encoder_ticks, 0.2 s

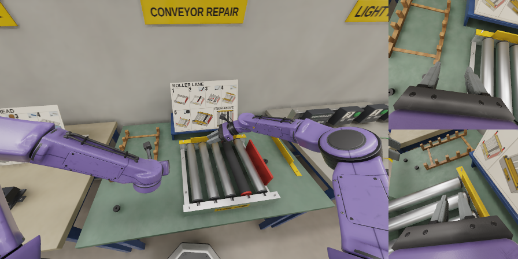R joints 107 25 43 70 18 -56 99, 613 -63 156, 3 77 -63, 100 -3 0, 26. L joints 139 34 36 142 37 71 102, 436 167 172, 62 11 -78, 17 -98 0, 59. Torso joints 763. Base. Camera 132 4 684, 72 3 -69, 4 -100 0
3266,2337,2540,2848,2251,1408,3170,26,3633,2432,2457,3667,2467,2861,3213,59,763,0,0,2048

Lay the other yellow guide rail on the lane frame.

3299,2444,2495,2913,2249,1505,3152,26,3646,2449,2443,3667,2453,2844,3196,59,763,0,0,2048
